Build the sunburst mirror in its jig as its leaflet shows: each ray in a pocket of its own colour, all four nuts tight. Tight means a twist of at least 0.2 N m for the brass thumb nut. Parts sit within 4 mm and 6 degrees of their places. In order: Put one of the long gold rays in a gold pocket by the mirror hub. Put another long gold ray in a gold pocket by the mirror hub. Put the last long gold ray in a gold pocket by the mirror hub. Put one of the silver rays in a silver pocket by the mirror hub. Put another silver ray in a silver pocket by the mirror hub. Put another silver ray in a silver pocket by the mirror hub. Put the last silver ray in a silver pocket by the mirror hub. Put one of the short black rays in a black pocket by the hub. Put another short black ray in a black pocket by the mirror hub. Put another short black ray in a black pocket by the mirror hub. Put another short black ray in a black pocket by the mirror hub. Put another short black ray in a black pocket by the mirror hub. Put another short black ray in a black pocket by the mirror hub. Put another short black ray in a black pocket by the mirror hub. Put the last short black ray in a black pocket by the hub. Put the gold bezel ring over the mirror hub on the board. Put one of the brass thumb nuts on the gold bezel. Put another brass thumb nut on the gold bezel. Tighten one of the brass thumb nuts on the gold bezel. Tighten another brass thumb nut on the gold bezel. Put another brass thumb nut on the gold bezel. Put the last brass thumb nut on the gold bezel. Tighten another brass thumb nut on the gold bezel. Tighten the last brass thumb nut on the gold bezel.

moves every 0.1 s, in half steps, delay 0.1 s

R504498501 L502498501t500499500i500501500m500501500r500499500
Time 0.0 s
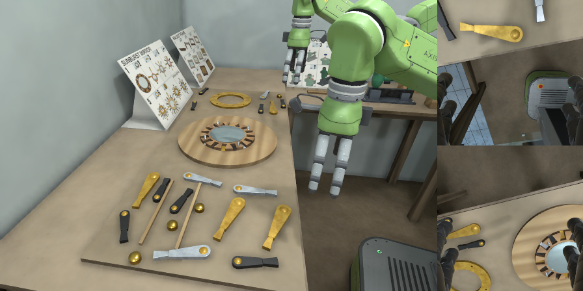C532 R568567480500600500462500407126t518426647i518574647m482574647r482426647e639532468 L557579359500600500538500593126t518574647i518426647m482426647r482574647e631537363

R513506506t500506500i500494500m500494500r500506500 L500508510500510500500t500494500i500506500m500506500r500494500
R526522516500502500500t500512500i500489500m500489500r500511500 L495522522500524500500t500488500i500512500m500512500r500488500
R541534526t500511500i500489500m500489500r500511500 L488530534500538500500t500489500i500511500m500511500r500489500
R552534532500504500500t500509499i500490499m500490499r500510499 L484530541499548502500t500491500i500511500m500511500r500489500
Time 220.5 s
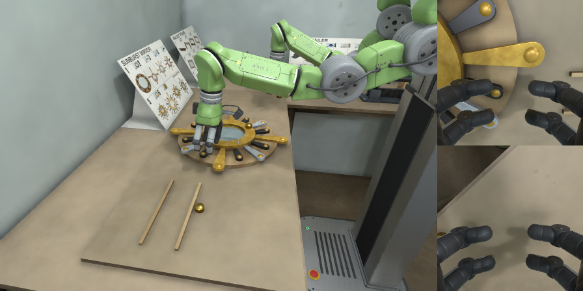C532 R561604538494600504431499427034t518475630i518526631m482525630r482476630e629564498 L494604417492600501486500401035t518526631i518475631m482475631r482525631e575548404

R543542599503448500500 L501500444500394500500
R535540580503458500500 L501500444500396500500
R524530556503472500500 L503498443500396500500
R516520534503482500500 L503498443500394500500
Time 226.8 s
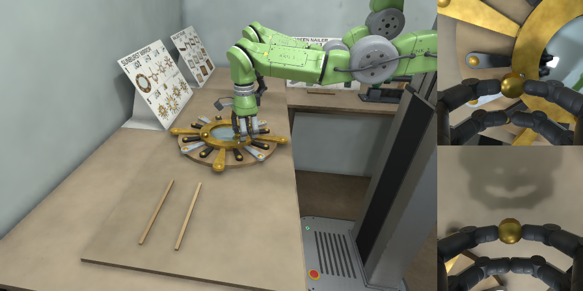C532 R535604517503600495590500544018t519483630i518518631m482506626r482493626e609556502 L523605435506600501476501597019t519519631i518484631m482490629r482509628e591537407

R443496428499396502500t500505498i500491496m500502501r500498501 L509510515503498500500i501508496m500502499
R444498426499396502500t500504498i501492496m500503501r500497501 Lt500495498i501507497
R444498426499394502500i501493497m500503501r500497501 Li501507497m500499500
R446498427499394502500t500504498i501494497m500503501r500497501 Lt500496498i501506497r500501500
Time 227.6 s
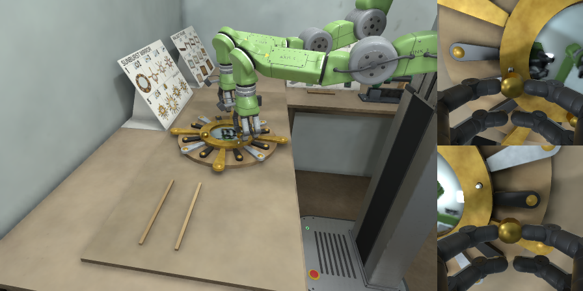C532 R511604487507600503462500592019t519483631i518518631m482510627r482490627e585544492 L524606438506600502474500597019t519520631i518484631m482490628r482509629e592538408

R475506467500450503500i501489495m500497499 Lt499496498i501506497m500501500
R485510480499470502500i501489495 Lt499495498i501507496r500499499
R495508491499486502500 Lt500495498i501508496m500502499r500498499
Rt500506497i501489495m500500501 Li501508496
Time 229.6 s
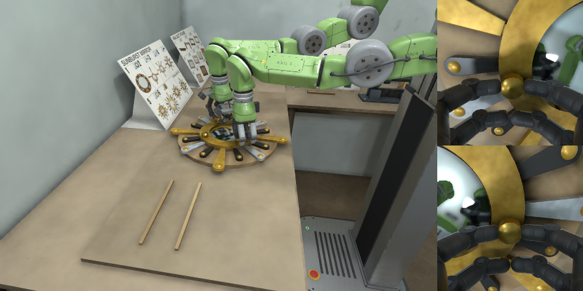C532 R505611478506600504443500582018t518483631i518518631m482508627r482492627e578542487 L523611437507600501487500599019t519520631i518484631m482491629r482509629e590539408

R506500487500594500500t500505498i502492497m500502501e497496500 L497500487500594500500i502506497
R504500485500608500500i502493497e496492499 L494500485499608502500i502506497
R501498483500616500500i502492496e497502500 L491500485500614500500i502506497e500510500
R498500483500618500500t500506497i502491496m500499499r500501500 L489500488500616500500i502506498
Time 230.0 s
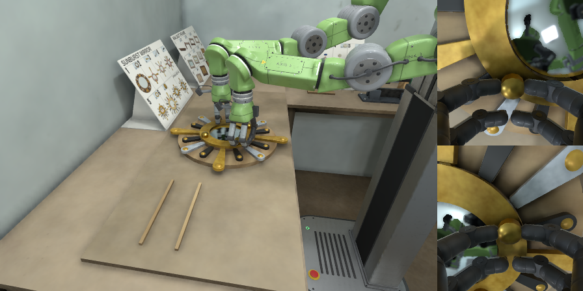C532 R506611475506600499509500600019t518483631i518518631m482510628r482490627e578542487 L522611434505600497554500584019t519519631i518484630m482491629r482509629e590542408

R494500485500618500500i502491496 L486500491498618499500i502506498
R492500488499616502500i502491496 L484500495499618502500i502506498
R488500490497616500500i502491496r500501499 L484500497500618500500i502506497
R487498494498618499500i502491496m500499500 L486500501500618500500i502506497
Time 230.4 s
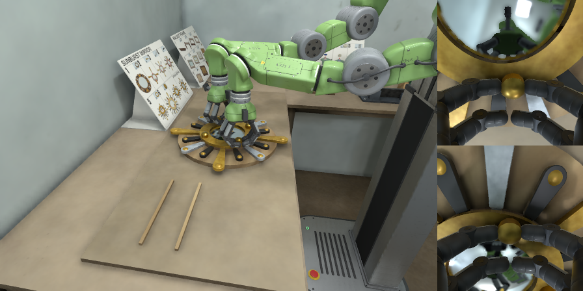C532 R504611472503600495580501560018t518483630i518517630m482509627r482491627e578545487 L518611432501600494599500515019t519520631i518484631m482491629r482509629e590544408

R484498497500618500500i502491496 L485500506500618500500i502506497
R484500500500618500500i502491496 L487500510499616502500i502506498
R485500506499618502500i502491496 L490500512499616502500i502506498
R485500509499616502500i502491496 L491500514500616500500i502506498
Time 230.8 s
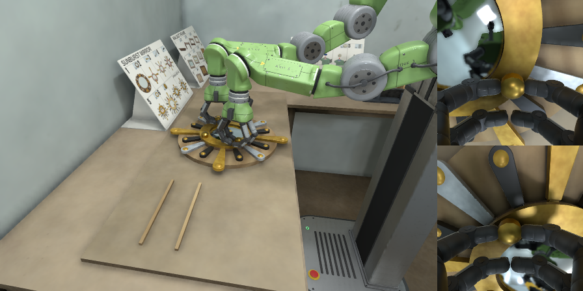C532 R500611471498600493598500478018t518483630i518517630m482508627r482492627e578547487 L515611433495600495577500436019t519519631i518484631m482491629r482509629e590548408

R488498511500618500500i502491496m500501500 L495500516500618500500i502506497
R490498515500618500500i502492496r500499500 L499500517500618500500i502506497
R495500516500618500500i502492497r500499501 L502500517500618500500i502506497
R498500519499616502500i502492497 L505500517500618500500i502506497
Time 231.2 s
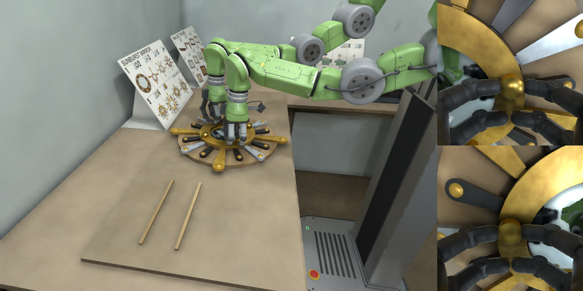C532 R497611473494600497548500412018t518483630i518518630m482509627r482491627e578548487 L513611437493600500503500400019t519519631i518484631m482491629r482509629e590550409

R500500518499616502500i502491496 L510500516499618502500i502506497
R505500519500616500500i502491496 L514498514499618502500i502506498
R509498518500616500500i502491496 L517500511500616500500i503507498
R510500516500618500500t500505498i502491496 L516500508501616498500i503507498
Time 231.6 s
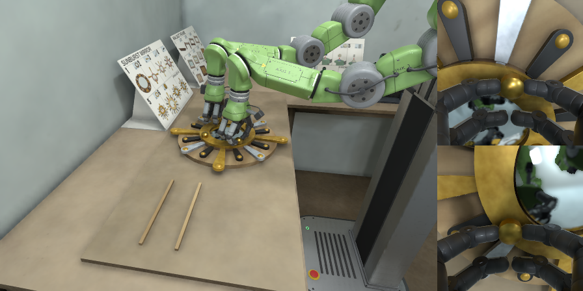C532 R497611477493600502467500406018t518483630i518518631m482509627r482491627e578549487 L515611440495600504426499432019t519519631i518484631m482491629r482509629e590553409

R514500514500618500500i502491496 L519500505500618500500i502506497
R517498511500618500500i502491496 L520500501500618500500i502506497
R518498507499616502500i502491496r500501500 L518500497500618500500i502506497m500499500r500501500
R517498504499614502500i502491496 L518500494500614500500i502506498
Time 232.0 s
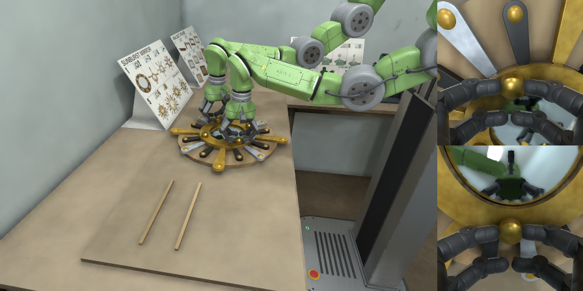C532 R499611480497600507407500463018t518483630i518518630m482509627r482491627e578550487 L519611441500600506401500510019t519519631i518484631m482491629r482509629e591555408

R517498501500604500500i503491496 L515498491500604500500i502506498
R516498500500588500500i503491496 L512500492500588500500t500496498i502507497m500501500r500499499
R510500498500562500500i503491496r500499500 L508500494500562500500i502507497m500502499
R507500498500538500500i503492496 L505500497500538500500i502508496r500498499
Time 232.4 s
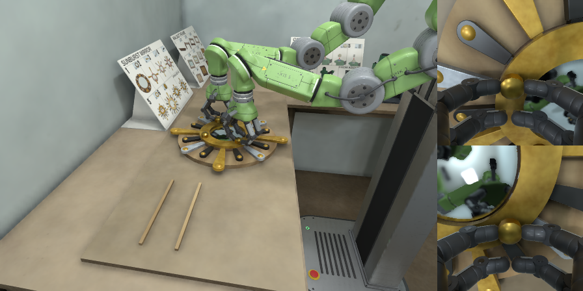C532 R503611480501600507405499531018t518483631i518518630m482509627r482492627e578551487 L522611440504600505431499572019t519519631i518484631m482490629r482509628e591556408

R506498499500518500500i503492496 L503498497500518500500t500495498i503508497
Ri503492497 Li503508497e492516504
Ri503491496 Li503507497e492516504
Ri503491496 Lt500496498i503507497e492512504
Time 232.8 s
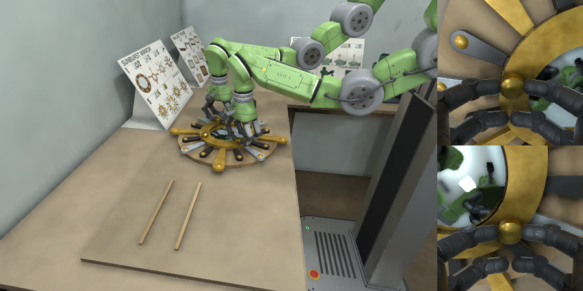C532 R503611480502600507410499543018t518483631i518518631m482509627r482491627e578551487 L522611439505600504440499580019t519519631i518484631m482492628r482508628e591557408

Ri503491496 Li503506497m500499501r500501501
R502500501t500504498i502493497 L502500501t500497498i502505498
R500500500500496500500t500501499i501498499 L500500503498496499500t500499499i501502499m500499500r500501500
R499500502500488500500t500499500i500501500 L499500504500488497500t500501500i500499500
R496498502500468500500t500499500i500501500m500502500r500498500 L495498506501468498500t500501500
R492498504500446500500t500498500i500502500m500503500r500497500 L494498508502446501500t500502500i500499500m500498500r500502500
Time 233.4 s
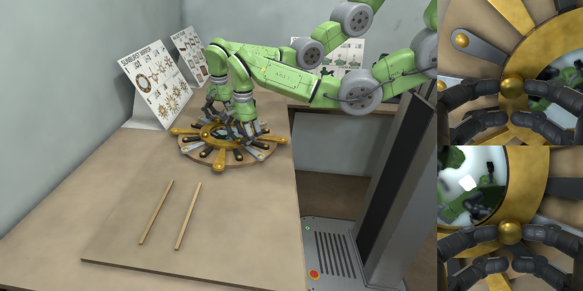C532 R503611480502600507408500539020t518482631i518518631m482509627r482491627e578551487 L522611439506600504437500577021t519520631i518483631m482491628r482508628e590557408

R487498503500416500500t500498500i500502500m500503500r500497500 L491498508500418500500t500503500i500498500m500497500r500503500
R486498501500394500500t500497500i500503500m500504500r500496500 L488498508500396500500t500504500i500497499m500495500r500505500
R485498496500382500500i500501500 L485500506500384500500t500502500i500497499
R485498493500378500500t500499500i500499500m500505501r500496501 L485500503499382502500i500498499m500498500r500502500
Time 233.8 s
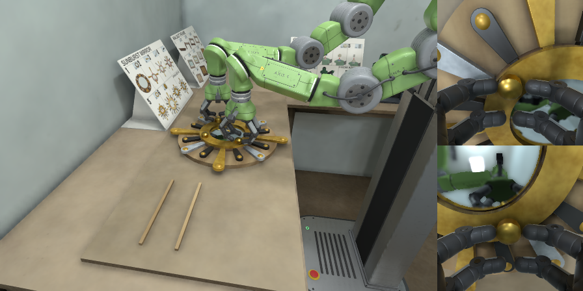C532 R500611480499600507401500484026t518479631i518521631m482512627r482487627e578550487 L519611441503600507405500533027t519523631i518480631m482488628r482511628e590556408

R489498488500378500500t500501500m500505502r500495502 L484498497499382502500t500499500i500499500m500496501r500504501
R490498487500378500500i500499500m500505503 L485498493500382500500t500498500i500501500m500495501r500505501
R494498482499378502500t500502500r500497502 L488498490502382501500t500497500m500495502r500505502
R497498482499378502500t500501500 L490498487500382500500r500504502
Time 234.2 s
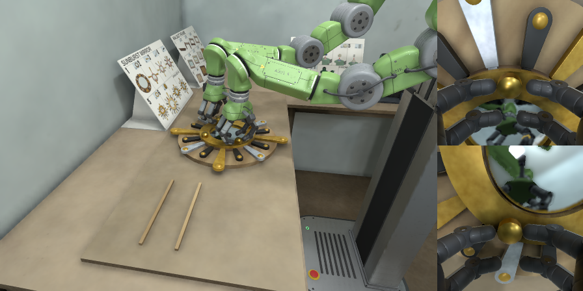C532 R497611478494600504450500414025t518479631i518520631m482518629r482482629e577549487 L516611441497600506413500450028t519523631i518478630m482483629r482516629e589554409

R503498484500378500500m500501501r500498501 L494498485500382500500
R505498484502378501500 L495498483500380500500
R511498483500378500500 L500500482499380502500
R514498486500378500500 L502498481499382502500
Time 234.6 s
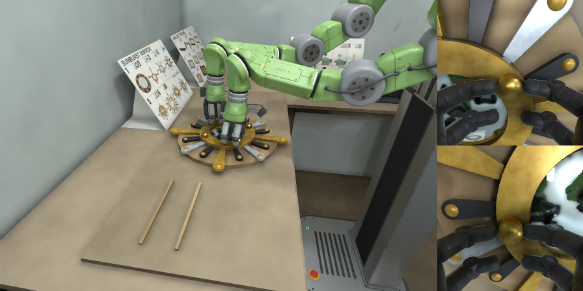C532 R496611474493600498535500406025t518479631i518520631m482520630r482480630e577549487 L514611437494600501482500402025t519521631i518479630m482481630r482520631e590551408

R514498489500378500500 L508498484500382500500
R519500492500380500500 L511498486500382500500
R519498495500378500500 L513498487500382500500
R521498499500378500500 L516500490500382500500
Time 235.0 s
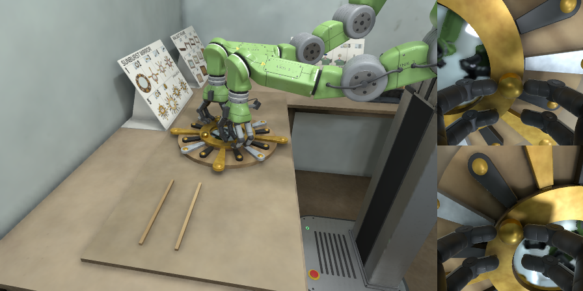C532 R499611471498600494594500467025t518479631i518520631m482520631r482480630e578547487 L514611434495600496563500422025t519521631i518479630m482480630r482520631e590548408

R520498504500378500500 L519500492500382500500
R519500508500378500500 L521498496500382500500
R517498511500378500500 L520498501500382500500
R514498514500378500500 L519498505500380500500
